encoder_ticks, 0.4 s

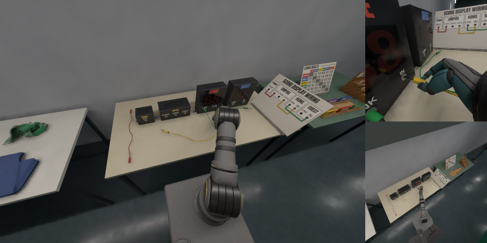R joints 25 61 -3 81 34 -23 42, 626 -310 68, 76 2 -65, 4 -100 1, 2, tips 14 29 104, 15 50 105, 6 38 53. Torso joints 589. Base. Head -14 49. Camera 16 139 758, 64 -16 -76, -24 -97 0
2327,2747,2011,2970,2434,1782,2526,2,14,29,104,15,50,105,6,38,53,589,0,0,2048,1889,2607

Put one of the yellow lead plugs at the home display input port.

2330,2811,1999,2894,2465,1798,2516,0,15,40,101,15,39,101,6,38,53,589,0,0,2048,1890,2606
